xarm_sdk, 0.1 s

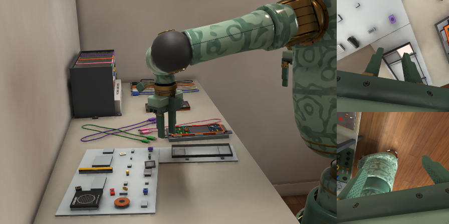R 379 -254 890, -1 0 -100, 0 -100 0, 110. L 405 371 840, 1 0 -100, 16 -99 0, 38. Base. Camera -504 1121 1285, 73 -61 -31, -65 -76 -3
right.set_servo_cartesian([379.2, -254.5, 889.9, 180.0, 0.7, 0.0])
right.set_gripper_position(850)
left.set_servo_cartesian([405.5, 371.0, 840.0, -180.0, -0.4, 9.0])
left.set_gripper_position(294)
base.move(0.0, 0.0, 0.0)

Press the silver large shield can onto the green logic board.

right.set_servo_cartesian([379.2, -254.6, 889.9, 179.9, 0.7, 0.0])
left.set_servo_cartesian([389.0, 402.6, 840.1, -180.0, -0.4, -0.6])
